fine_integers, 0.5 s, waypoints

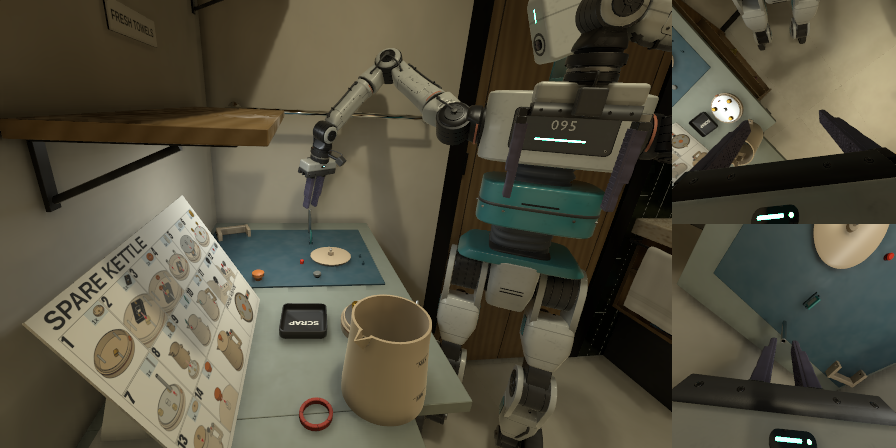R 61 -677 921, -9 -23 -97, 93 -36 0, 27. L 439 -37 1137, 0 0 -100, 0 100 0, 128. Base. Camera 1043 -163 1261, -86 -36 -35, -40 91 5
6101,-67723,92088,24600,16909,-3025,2715,43887,-3708,113740,-6,31414,0,12800,0,0,0

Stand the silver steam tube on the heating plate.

5950,-67773,86581,24679,16819,-3175,2715,43891,-3725,113742,-5,31414,2,12800,1,2,1
